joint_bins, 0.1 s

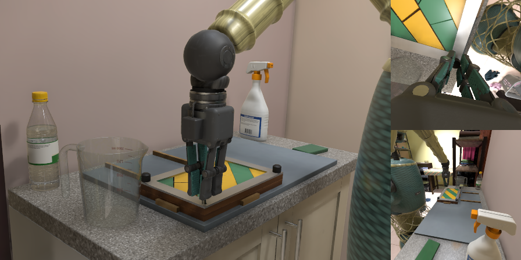R joints 139 -5 74 118 -47 -56 -4, 356 266 80, -1 0 -100, -97 -26 1, 15. Torso joints 476. Camera -199 655 339, 81 -54 -23, -54 -84 3

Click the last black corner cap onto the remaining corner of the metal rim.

128 128 128 128 128 128 128 16 128
